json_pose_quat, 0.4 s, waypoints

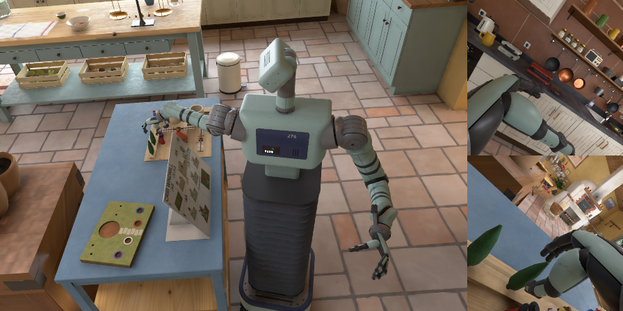R -287 -728 944, 2 -21 -98, 7 -98 21, 45, tips 13 11 104, 18 69 106, 4 68 105. L 426 289 1145, 65 -76 -9, -76 -65 -2, 81, tips 13 10 103, 18 -89 104, 3 -89 105. Base. Camera 1043 86 2134, -70 -20 -68, -21 98 -6
{"right": {"position": [-0.287, -0.728, 0.944], "rotation": [0.106, 0.994, 0.034, 0.004], "gripper": 0.045, "thumb": [0.013, 0.011, 0.104], "index": [0.018, 0.069, 0.106], "middle": [0.004, 0.068, 0.105]}, "left": {"position": [0.426, 0.289, 1.145], "rotation": [0.275, 0.668, -0.319, 0.614], "gripper": 0.081, "thumb": [0.013, 0.010, 0.103], "index": [0.018, -0.089, 0.104], "middle": [0.003, -0.089, 0.105]}, "base": [0.000, 0.000, 0.000]}

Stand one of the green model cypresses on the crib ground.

{"right": {"position": [-0.287, -0.728, 0.909], "rotation": [0.107, 0.994, 0.034, 0.003], "gripper": 0.046, "thumb": [0.013, 0.010, 0.105], "middle": [0.004, 0.068, 0.106]}}
